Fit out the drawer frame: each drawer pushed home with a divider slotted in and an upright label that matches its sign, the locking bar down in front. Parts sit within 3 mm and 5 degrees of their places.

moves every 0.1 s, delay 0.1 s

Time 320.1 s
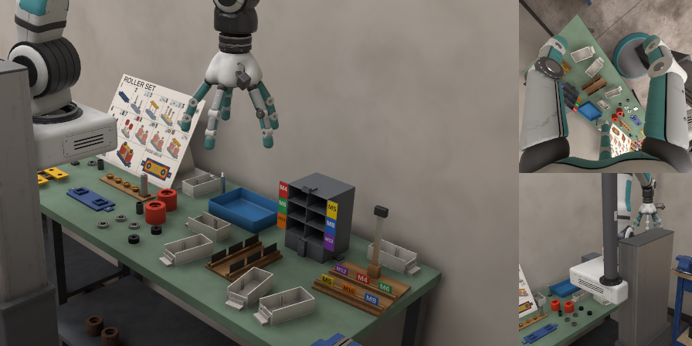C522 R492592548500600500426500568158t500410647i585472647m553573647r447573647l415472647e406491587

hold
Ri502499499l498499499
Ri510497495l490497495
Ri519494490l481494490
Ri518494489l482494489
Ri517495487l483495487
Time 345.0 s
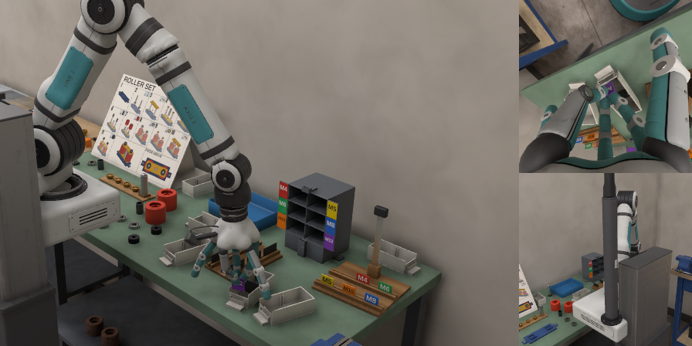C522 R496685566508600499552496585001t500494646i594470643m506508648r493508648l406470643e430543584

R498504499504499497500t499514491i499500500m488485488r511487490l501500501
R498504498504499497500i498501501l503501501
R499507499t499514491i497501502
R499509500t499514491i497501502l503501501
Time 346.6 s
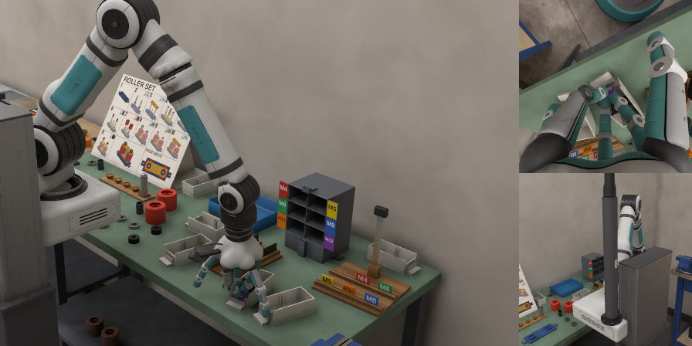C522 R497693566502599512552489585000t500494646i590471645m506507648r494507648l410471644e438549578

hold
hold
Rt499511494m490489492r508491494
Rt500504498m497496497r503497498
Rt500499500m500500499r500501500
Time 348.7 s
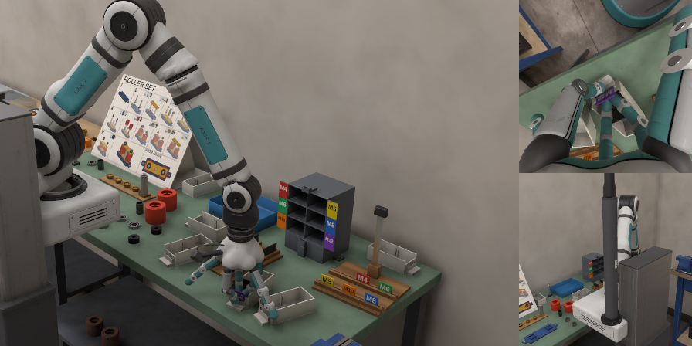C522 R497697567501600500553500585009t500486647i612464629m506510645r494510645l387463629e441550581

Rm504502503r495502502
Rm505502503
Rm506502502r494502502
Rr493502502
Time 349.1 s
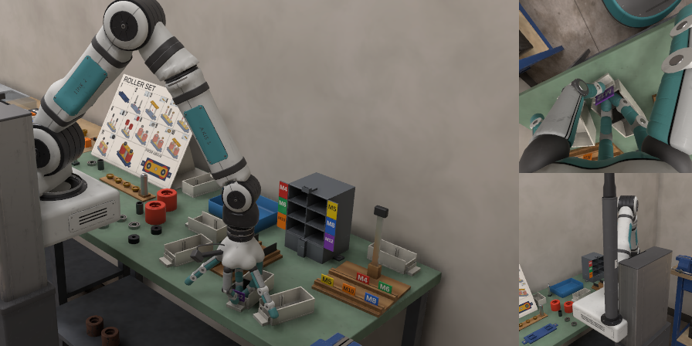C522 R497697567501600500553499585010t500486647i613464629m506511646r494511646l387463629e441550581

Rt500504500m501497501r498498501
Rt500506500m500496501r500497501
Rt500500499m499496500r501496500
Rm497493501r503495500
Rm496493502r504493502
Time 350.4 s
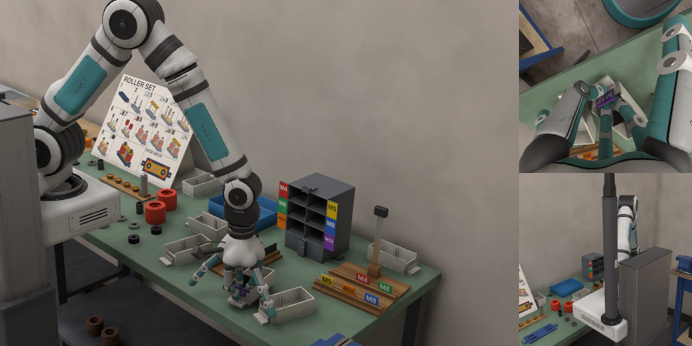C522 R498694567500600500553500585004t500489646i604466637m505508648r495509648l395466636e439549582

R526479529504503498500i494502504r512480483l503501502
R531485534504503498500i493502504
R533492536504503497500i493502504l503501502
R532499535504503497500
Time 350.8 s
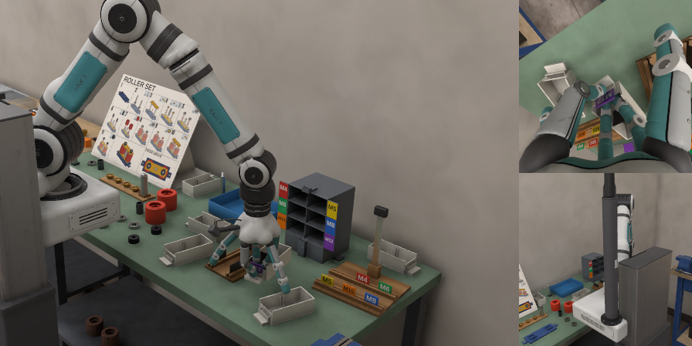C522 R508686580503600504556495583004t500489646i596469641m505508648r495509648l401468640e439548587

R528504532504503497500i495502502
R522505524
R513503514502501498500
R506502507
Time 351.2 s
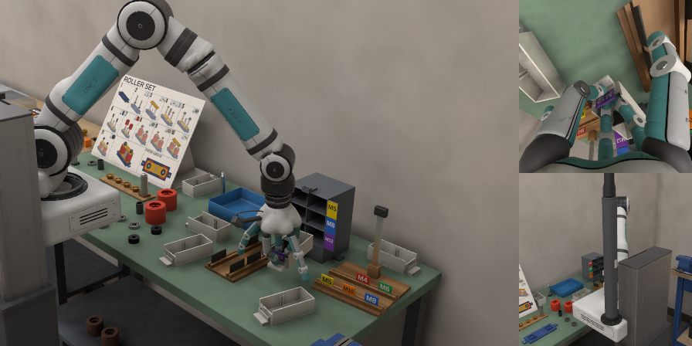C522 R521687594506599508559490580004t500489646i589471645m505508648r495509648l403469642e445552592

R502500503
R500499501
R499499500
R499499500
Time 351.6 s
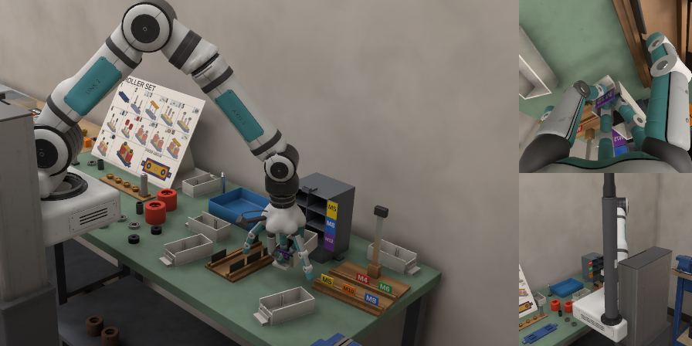C522 R523688596507599510559488580004t500489646i589471645m505508648r495509648l404469642e446553593

hold
hold
Rt500524482r511480484
hold
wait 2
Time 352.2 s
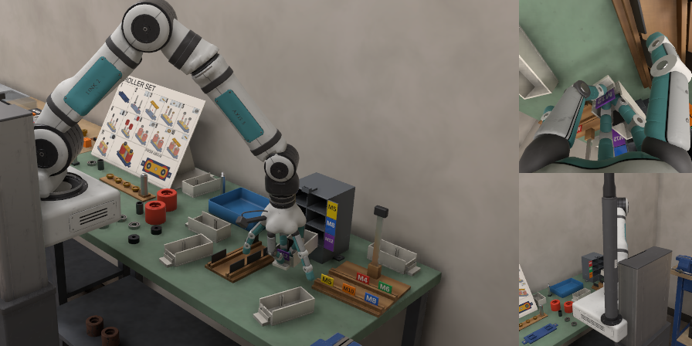C522 R523688596507599510559488580004t500490645i589471645m505509648r495509648l404469642e446553593

R499499501500502500500
R500499503500504499500
R502499504500503499500
R504499505
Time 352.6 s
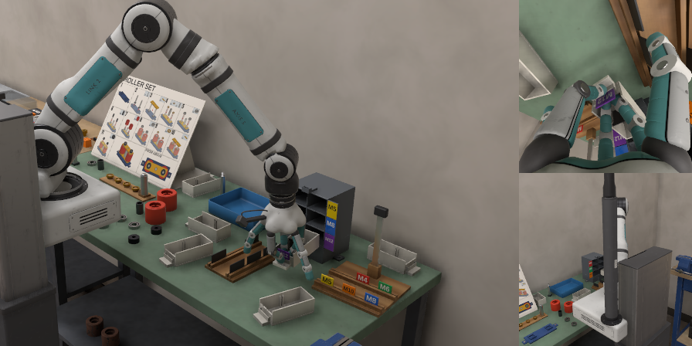C522 R523688597508599509562488577004t500490645i589471645m505509648r495509648l404469642e446553593

R505499505
R504500505
R504501502
R504502499500501500500
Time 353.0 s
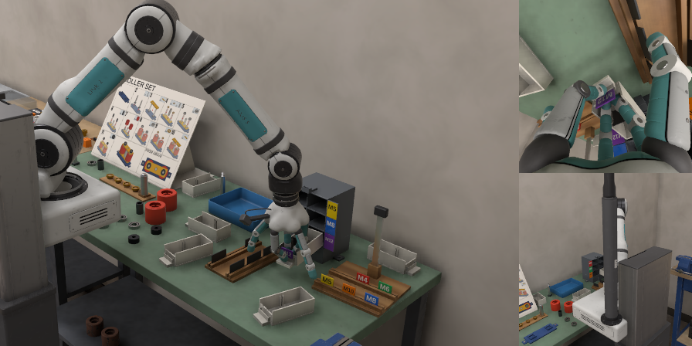C522 R525688599508599509562488577004t500490645i589471645m505509648r495509648l404469642e447554594

R504499502499503502500
R503496507497504503500
R502496507
R500498503499502501500
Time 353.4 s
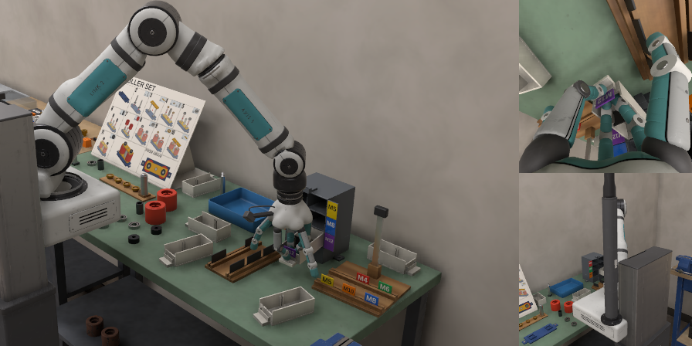C522 R527687601506600507565491576004t500490645i589471645m506508648r495509648l404469642e449555595

hold
hold
R501497504498502502500
R503495510497504503500
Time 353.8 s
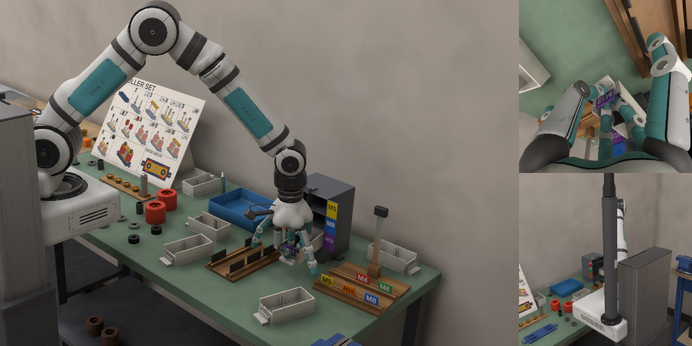C522 R527687602506600506566492575004t500490645i589471645m506508648r495509648l404469642e449555596

R506494514496505503500t500525481m487480483r510479484
R507493515497505503500
R505495511m486479482
R503498505m487480483r510479484
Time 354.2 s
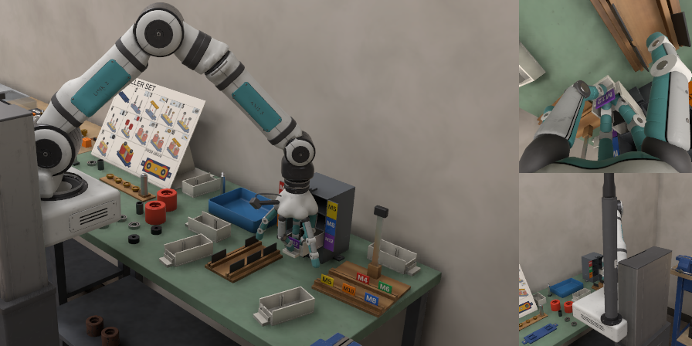C522 R530685608502600501571498571004t500490645i589471645m505509648r495509648l404469642e450557600

R502499503500500500500m487478482r509480486
R502498503
R501498502
R500499501m488479483r510479484
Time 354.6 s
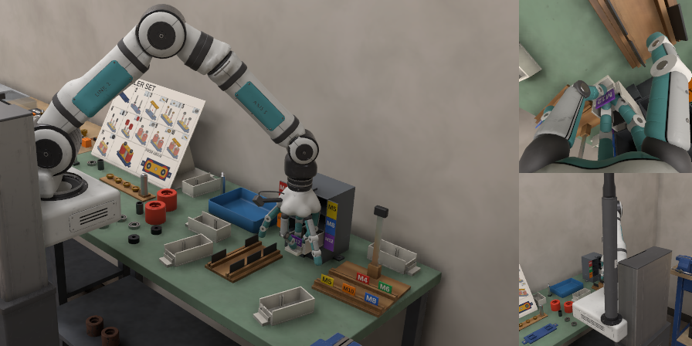C522 R531685609501600500571499571004t500490645i589471645m505509648r495509648l404469642e451558601

hold
hold
Rr509480485
hold
hold
R498498499
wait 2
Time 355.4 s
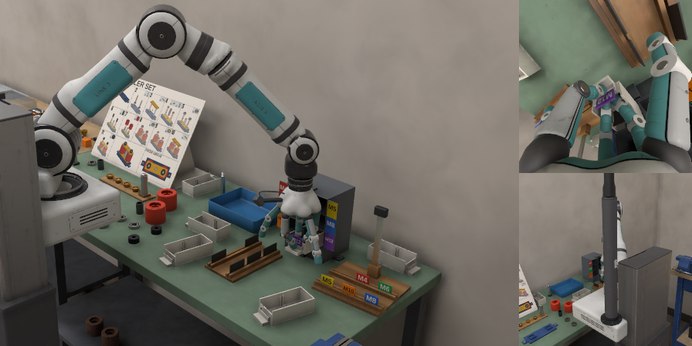C522 R531685609501600501571499571004t500490645i589471645m505509648r495509648l404469642e451558601

hold
Rt500514492m493489493r504489494
Rt500500501m500499500r500499500
Rt500499500m501500500r500501500
Rm500500499r500500499
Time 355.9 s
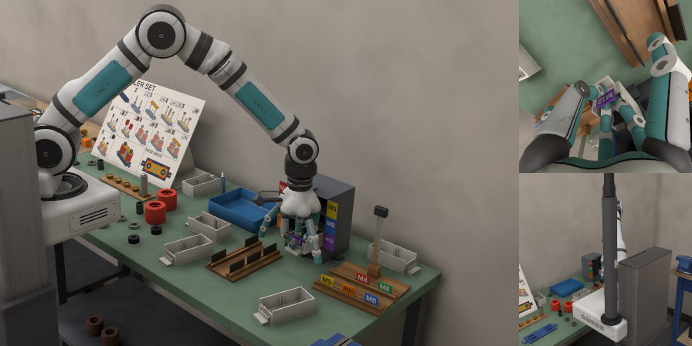C522 R531685609501600501571499571006t500489646i589471645m506510649r494510649l404469642e451558601

Rt500499499m500500499r499500499
Rt500499499i502499499m501500499r499500499l499500499
Rt500498500m502501499r498501499
Rm504501499r497501499
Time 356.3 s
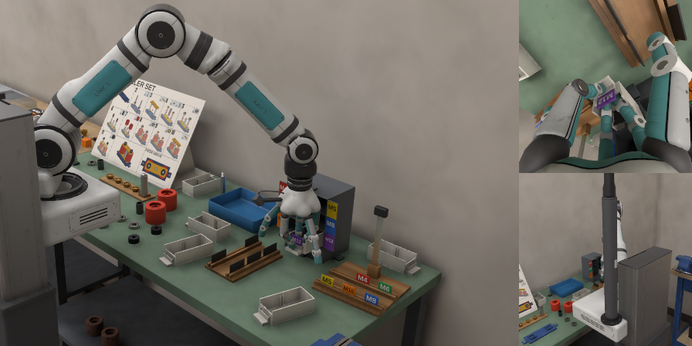C522 R531685609502600501571498571010t500487645i590471644m506511648r494512648l404469642e451558601

Rt500501500m504501499r496501499
Rm505500499r494500499
R499498500m506499499r493499499
R499496500m508499499r492498499
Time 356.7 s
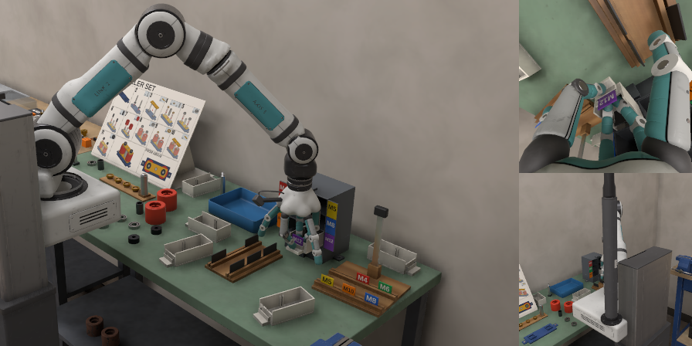C522 R531684609502600501571498571012t500488645i591470644m505514647r495514647l403469641e451557601

R499493500m509498500r491498500
R499488499m510498500r490498500
R498484498i501500499m507499501r493499501l499499500
R495482496501500499500t500499500i509497495m500501500r500501500l494498496
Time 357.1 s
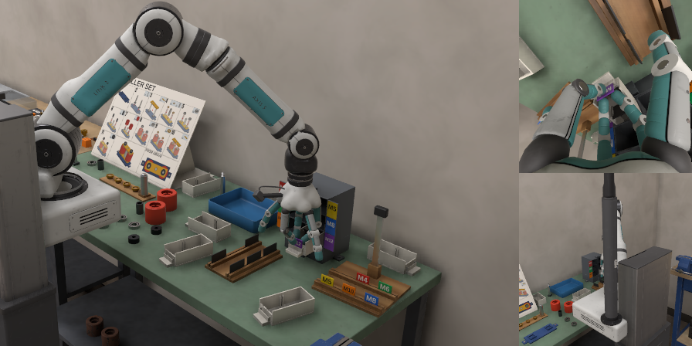C522 R531681609502600501571498571016t500488645i591470644m513511647r486512647l403469641e450556601

R490487491502499498500t500499501i515495491m497501500r503501500l490497493
R483498483504498496500t500498501m496501500r504500500l494498495
R481509480505498495500i510497493m497500500l495498496
R484517484504499496500i508498494r502499500l491497492
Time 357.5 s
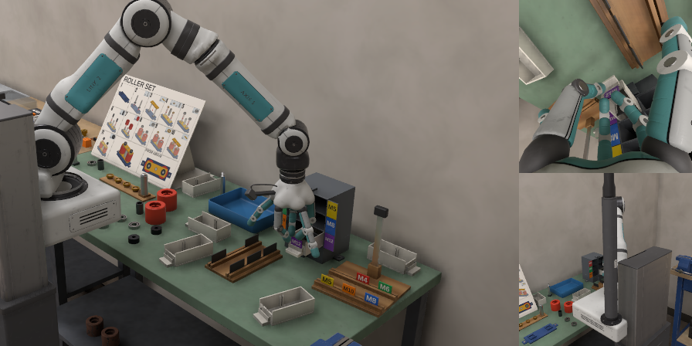C522 R525679603507600506569491572015t500486646i605466635m510512647r489512647l396466637e443551596

R490522491503499498500i507498495
R496523497r501500500
R503517503502500498500i502499498m499500500r502500500
R509508509504500496500r501500500l497499497
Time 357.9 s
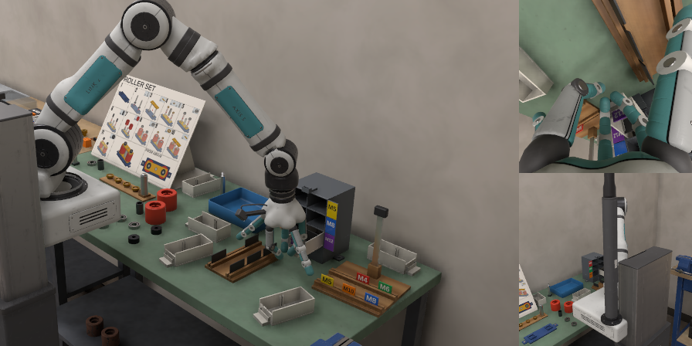C522 R523688601509599510568487572014t500486646i612464630m510512647r490512647l389464631e445552595

R512501513505500494500
R514499515506500493500i502499498
R514500516506500494500
R515500515506500494500
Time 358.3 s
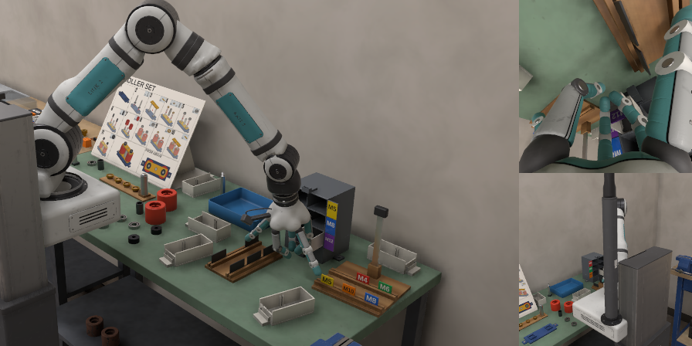C522 R529689607517597518566476571011t500486646i612464630m509511646r491510646l389464631e448554595

R513500513505500494500i501500499m500502501r500502500
R509499510504500496500m500501500r500501500
R506498508503500498500
R505498506
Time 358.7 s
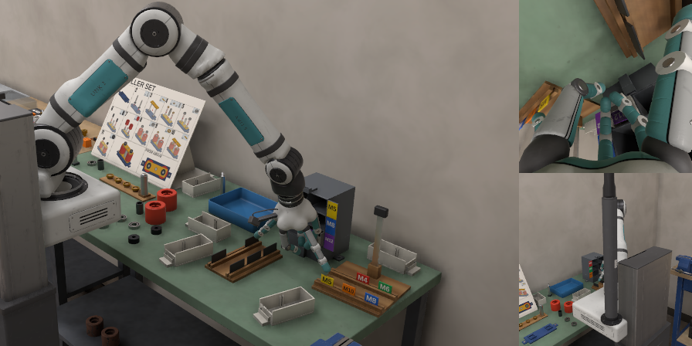C522 R535689613523594525565466569013t500486646i611464631m508512646r491512646l389464631e450556596

R503499504
R501499501
Ri502499498m500501501
hold
hold
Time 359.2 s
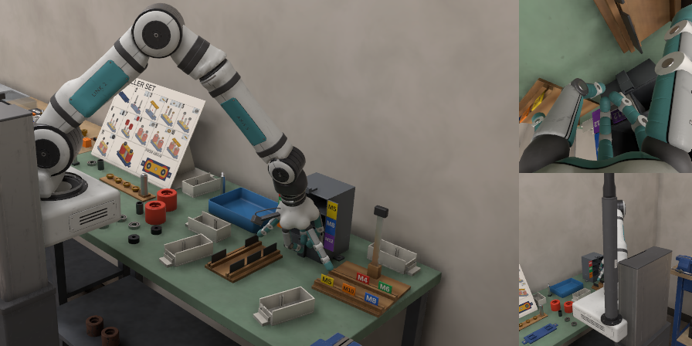C522 R536689614523594525564466568011t500486646i612464630m508511646r492511646l389464631e450557596

R495497496t500499500m501502501r500502501
R489495492500502500500
R483494490500508501500
R479494490500515503500
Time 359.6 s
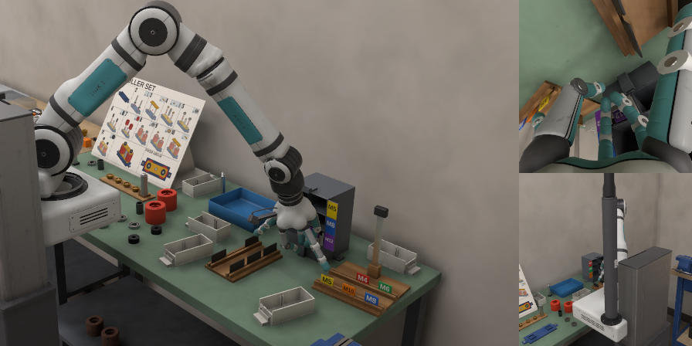C522 R532687611524594524568466565014t500485646i613463629m509512647r492512647l389464631e447554595

R476495492500522506500
R474496494500527507500
R473496494500530508500
R473496494500531508500
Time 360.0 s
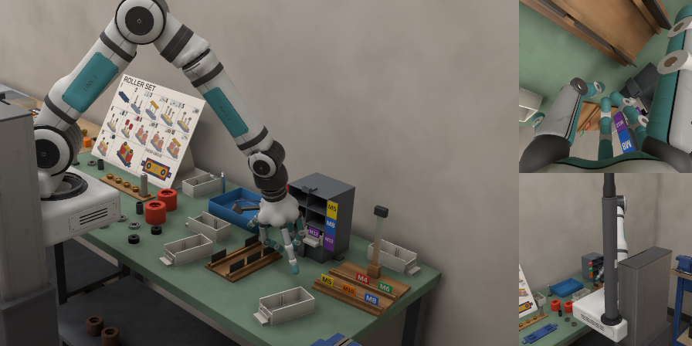C522 R521686607522596515591474534014t500485646i613463629m509512647r492512647l389464631e440549596

R473496494500531508500
R473496494500530508500
R473496494500530508500
R473496493500531508500
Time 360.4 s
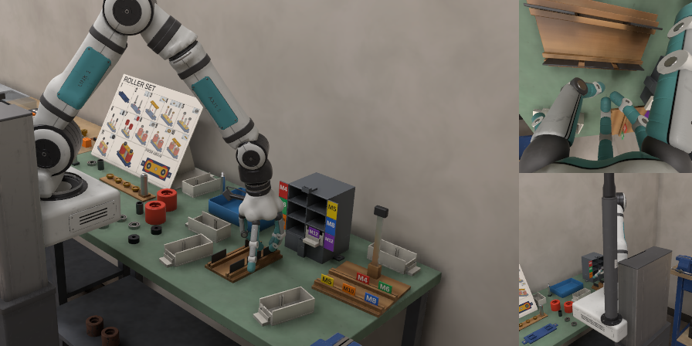C522 R511684604516598506599484495014t500485646i613463629m509512647r492512647l389464631e436546597

R473497493500531508500
R474497494500531508500
R476497494500529507500
R479497494500525506500
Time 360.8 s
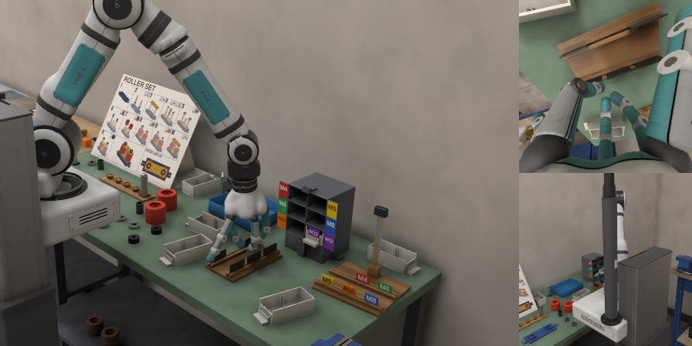C522 R499683601506600501587495451014t500485646i613463629m509512647r492512647l389464631e431543597

R485498496500517504500
R491498498500509503500
R495499499500504502500
R498499499500502501500
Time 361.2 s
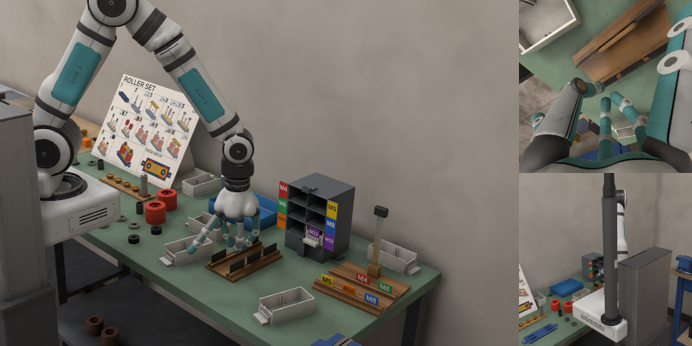C522 R494683600500600500574500432014t500485646i613463629m509512647r492512647l389464631e428542597

R499499500500501500500
hold
R499500500
hold
hold
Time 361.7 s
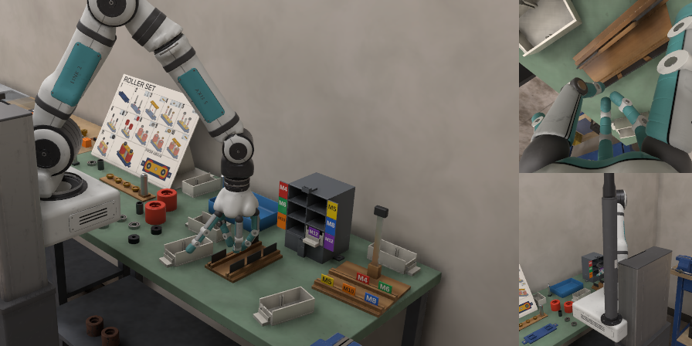C522 R493683600500600500573500432014t500485646i613463629m509512647r492512647l389464631e428542597

hold
R501505498
R502512496
R503517495
R504518496
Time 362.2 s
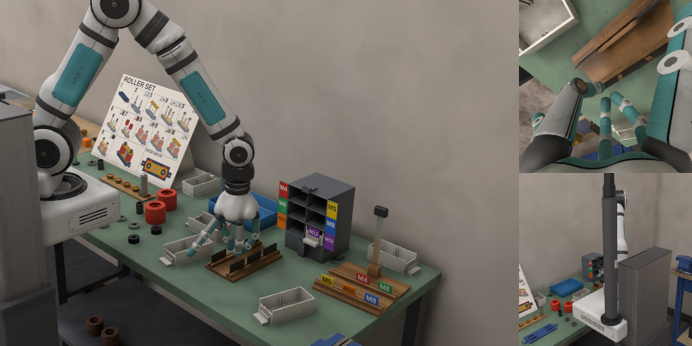C522 R494685599500600500573500432014t500485646i613463629m509512647r492512647l389464631e431543596

R502516497
R500512499500500500500
R499506500
hold
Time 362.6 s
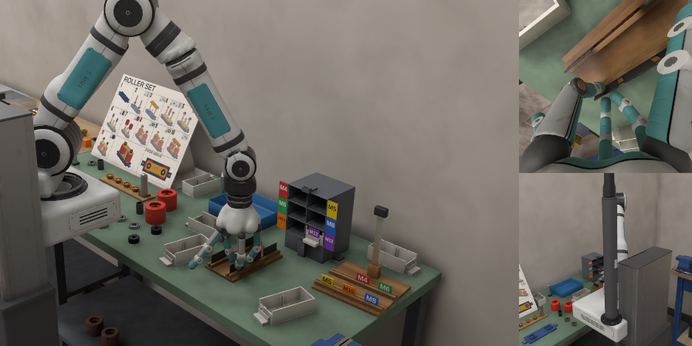C522 R495693598500600500573500432014t500485646i613463629m509512647r492512647l389464631e437546596

hold
R499499499t500501500m499498500r501498500
Rt500505500m497495500r503495500
hold
Rt500505500m496495499r503495499
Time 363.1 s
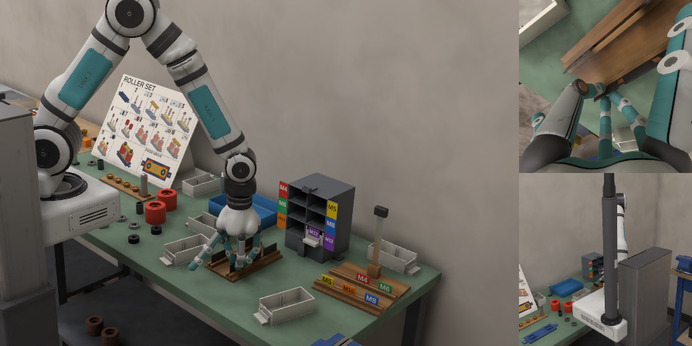C522 R495693598500600500573500432009t500488647i613463629m508510647r493510647l389464631e437547596

Rt500505500m495494501r505494501
Rt500505500m495494501r505494501
Rt500501499m495495500r504495500l499500499
Rt500504497i498501502m495495494r504495494l501500500
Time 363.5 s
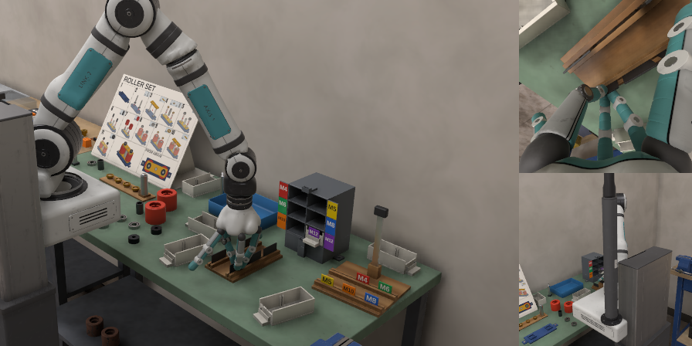C522 R495693598500600500573500432002t500491648i613463629m507507651r494507651l389464631e437547596

R499499500t500506496i494502505m495495493r505495493l504501503
R499494500t500506496i493502506l505501504
R499488500500499500500i494502505r505496495l503501503
R500484500500497500500i494502505m495496496l501501501
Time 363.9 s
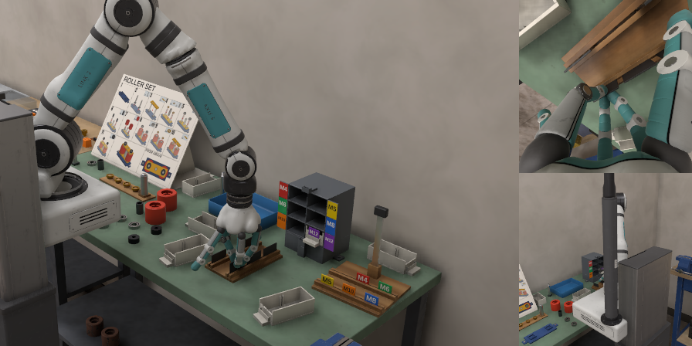C522 R495691598500600500573500432001t500492646i607465634m506506648r494506648l396466637e436546596

R500482499500495500500i494502505l501500500
R501485497499489501500t500504498i494502504
R501489495498482501500i498501502l502501502
R505490492498476501500l505502503
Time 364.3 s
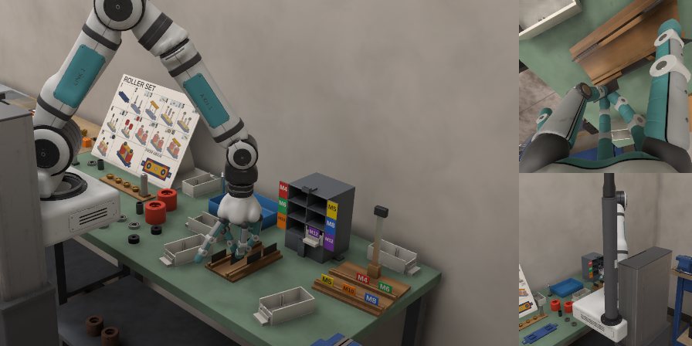C522 R496684597499600498584500445001t500492646i600467640m506507647r494507647l398467638e431543596

R508490487497473500500i499501501
R514493480497471500500i499500500l503501502
R519495474497471500500i500500499l503501502
R524498467497471500500i499500500
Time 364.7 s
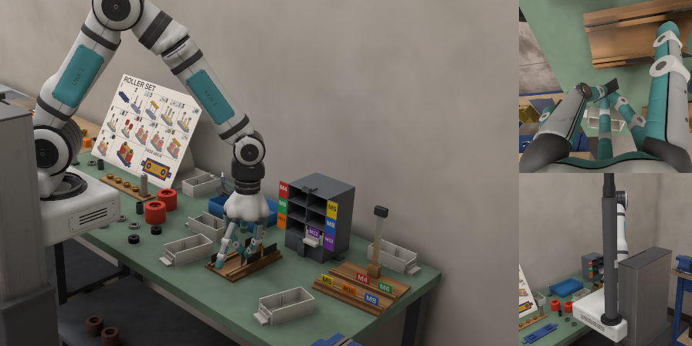C522 R501681590500600495598499480001t500492646i599468640m506507647r494507647l403468641e431543595

R527500462497471499500i496501502l502501501
R528501459497471499500i494502503
R528502460497472499500i495502503
R526503464497475498500l501500500
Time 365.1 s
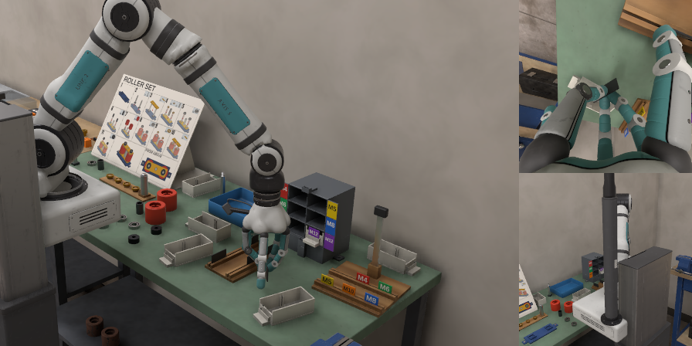C522 R514682574504600492597498524001t500492646i595469642m506507647r494507647l405469643e438547589

R522503469497479498500
R515502479498486499500
R508501489499492499500
R503500495
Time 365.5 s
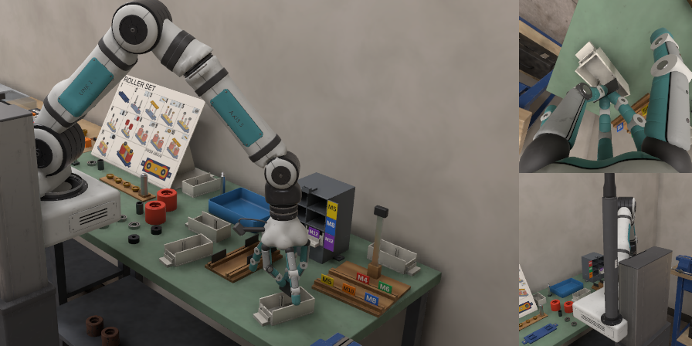C522 R523683562508599491587497549001t500492646i594470643m506507647r494507647l406470643e444552584

R501499498500499499500
R500499500
hold
R499499500
hold
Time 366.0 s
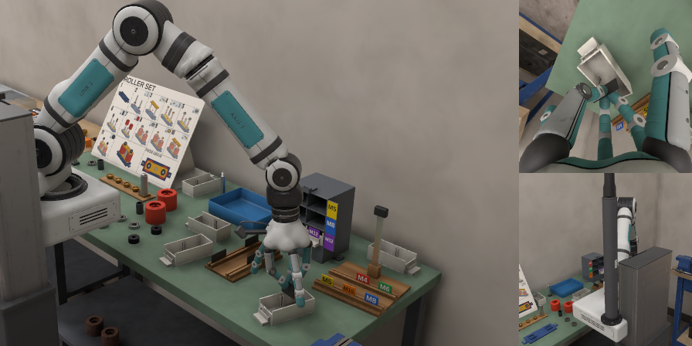C522 R524683561509599491586497551001t500492646i594470643m506507647r494507647l406469643e444553583

hold
R499500500500499499500t500508495i501499499m493493494r507493494l499500500
R499501500500499498500t500513492i500499500m491489491r509489491l501500500
R499503500500500498500t500513492i498500501m490489491r510489491l502501501
R499503500i497501502r510489491l504501502
R499503501i496502502
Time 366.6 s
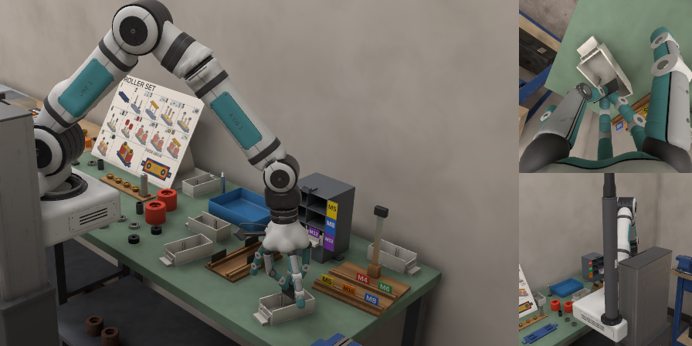C522 R524685561511599491585495552000t500493645i593469643m506506647r494506647l407470643e444553583

R499503501m490489491
R498502502l502501501
R498500502501500500500
R498499502502500501500
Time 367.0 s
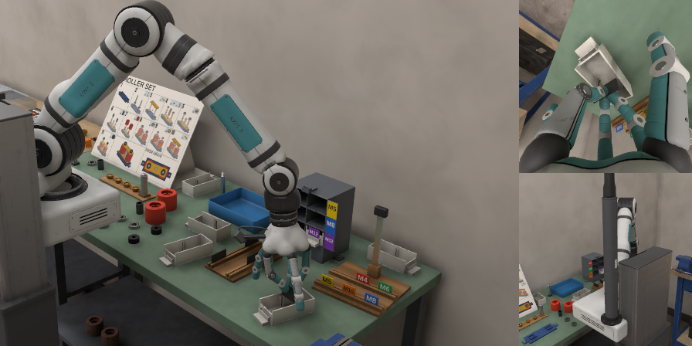C522 R524686562511599491585495552000t500493645i590471645m506506647r494506647l410471645e445553583

R498499501503500501500
R499500500503500501500
R499501500503500501500
R499501500502500501500
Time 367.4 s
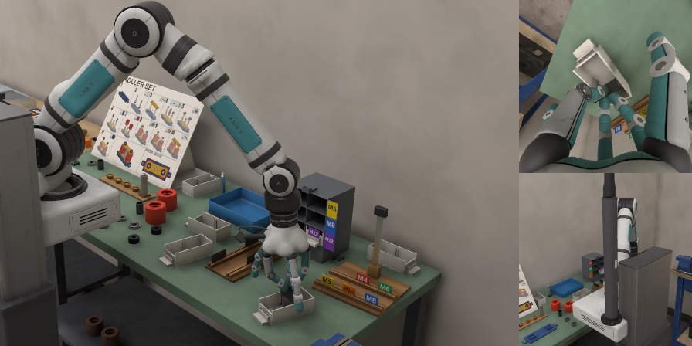C522 R524686562510599495585494552000t500493645i589471645m506506647r494506647l411471645e445554582

R499501500502500501500
R499502500503500502500
R499503499503500502500
R500505499502500501500
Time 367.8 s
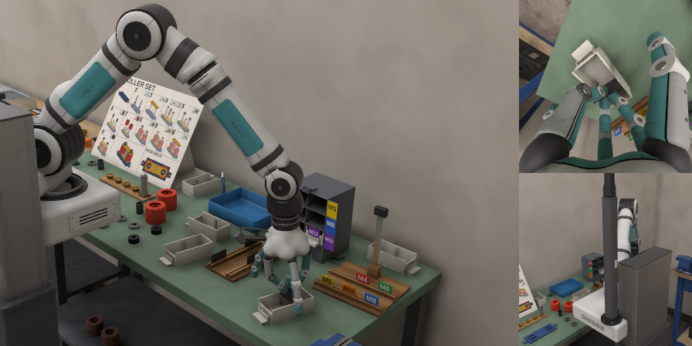C522 R524687562507600499586494551000t500493645i589471645m506506647r494506647l411471645e447555580

R499507500
R499509500501500500500
R499510500t500511493m490488490r510488490
R499510499501500501500
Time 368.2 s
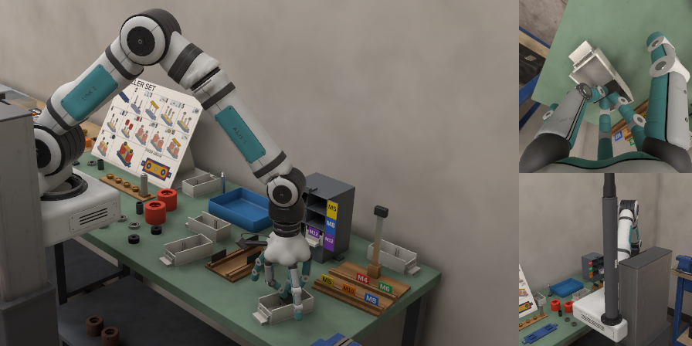C522 R524691562506600501586494551000t500493645i589471645m506506647r494506647l411471645e450558579

R499508499
R499504500
hold
hold
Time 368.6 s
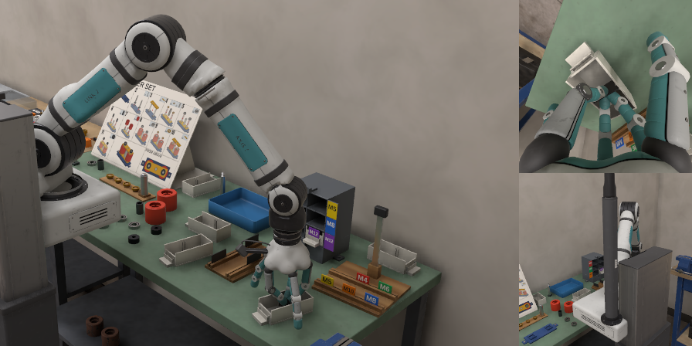C522 R524694562505600502586495551000t500493645i589471645m506506647r494506647l411471645e451559579

hold
Rt500508495m492491493r508491493
Rt500503499m497497498r503497498
Rt500499500m500501500r500501500
hold
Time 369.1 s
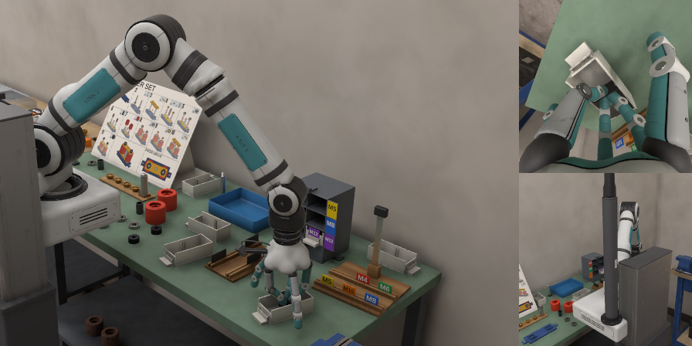C522 R524694562505600502586495551001t500492646i589471645m506507647r494507647l411471645e451559579

Rm500500499r500500499
Rt500499499m500500499r500500499
Rt500498499m501502499r499502499
Rt500497500
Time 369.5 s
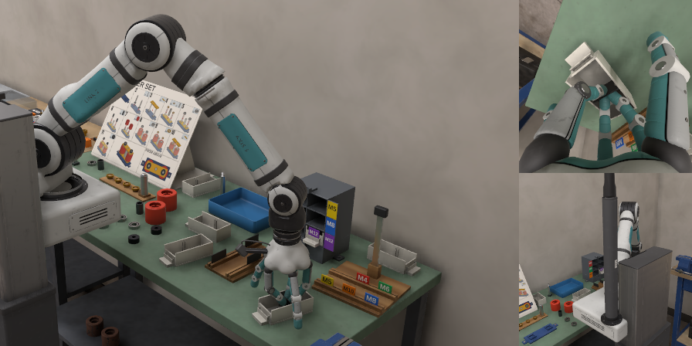C522 R524694562505600502586495551005t500490645i589471645m507508647r493508647l411471645e451559579

Rt500498500m501501500r499501500
Rt500499501i511496494m501502501r500501501l489496494
R499498500i513496492m500501500r500501500l487496492
R499493500t500499501i515495490l487496492
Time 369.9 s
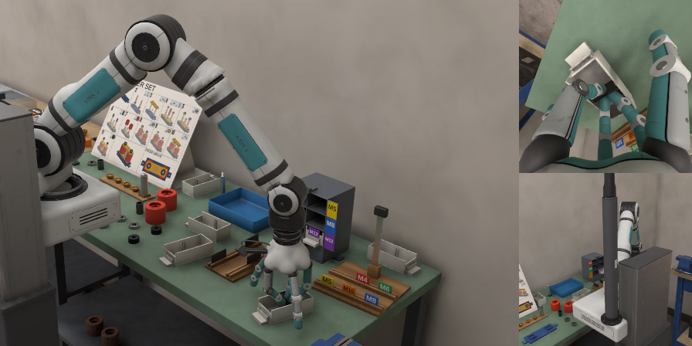C522 R524694562505600502586495551009t500488646i598468641m508510647r492510647l403468641e451559579

R501488501i512496491l488496491
R507485503500497500500i509497493r500501500l491497493
R515485506500495501500i506498495l492497494
R528488511499491501500i504499496
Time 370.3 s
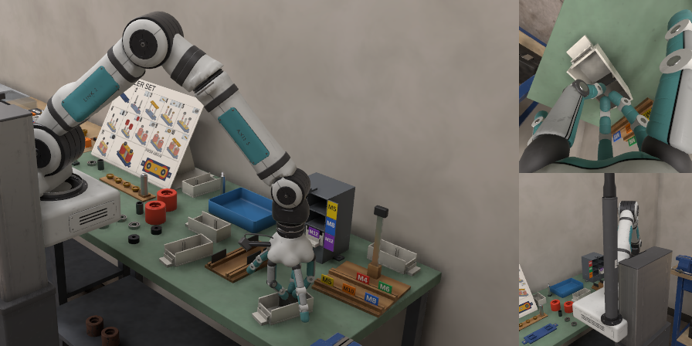C522 R527689563504600502584495554010t500487646i610464632m508510646r492510646l390464632e450558580

R539492515499488501500
R545493517499487502500l499500499
R546492517499486502500i501500500
R543492516499487501500i501499500
